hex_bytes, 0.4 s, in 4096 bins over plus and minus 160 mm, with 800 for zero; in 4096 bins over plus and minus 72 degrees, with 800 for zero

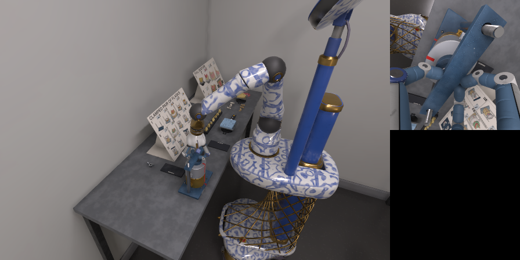R -1 723 801, -6 100 2, -91 -7 42, 24, tips 0 -28 132, 9 13 129, -9 13 128. Base. Camera 902, 0 58 82, 100 0 0

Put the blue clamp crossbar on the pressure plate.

8027DD7FA800800800CAB80079786483383D8127CF83D810800800800
